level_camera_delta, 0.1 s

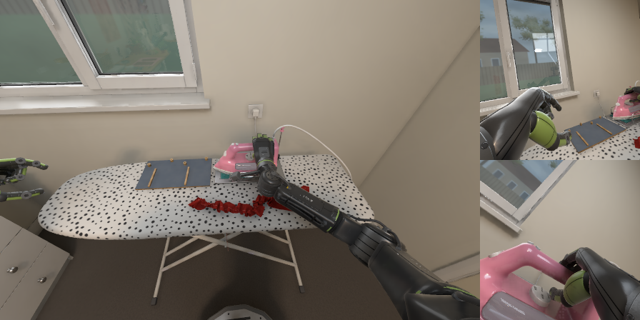R 65 451 556, -4 61 79, -2 -79 61, 31, tips 15 24 125, 21 69 126, 4 70 125, -12 71 122, -28 73 109. L -504 334 286, 62 61 49, 2 62 -79, 29, tips 15 -16 124, 15 -77 125, 6 -44 75, -10 -40 66, -21 -39 59. Base. Head -6 43. Camera 1433, 0 68 73, 100 0 0

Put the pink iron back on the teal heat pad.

R500500500500500500492t500505500i500494500m500495500r500495500l500495500 L500500500500500500499t500500500i500500500m500500500r500500500l500500500 E499500
